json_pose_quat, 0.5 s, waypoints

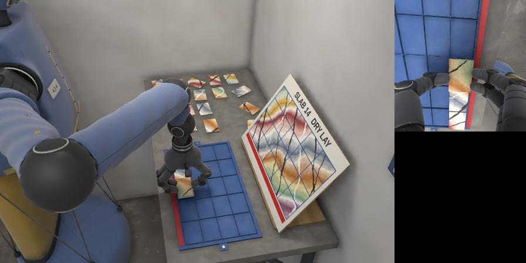R 563 -344 871, 0 0 -100, -100 -8 0, 41, tips 0 -32 159, 15 31 160, -15 31 160. Base. Camera 539 -1137 1810, 6 74 -66, 100 -10 -1
{"arm": {"position": [0.563, -0.344, 0.871], "rotation": [0.000, -0.733, 0.680, 0.001], "gripper": 0.041, "thumb": [0.000, -0.032, 0.159], "index": [0.015, 0.031, 0.160], "middle": [-0.015, 0.031, 0.160]}, "base": [0.000, 0.000, 0.000]}

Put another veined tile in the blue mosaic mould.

{"arm": {"position": [0.562, -0.344, 0.860], "rotation": [0.000, -0.735, 0.678, -0.001], "gripper": 0.027, "thumb": [0.000, -0.024, 0.156], "index": [0.015, 0.025, 0.158], "middle": [-0.015, 0.026, 0.158]}}
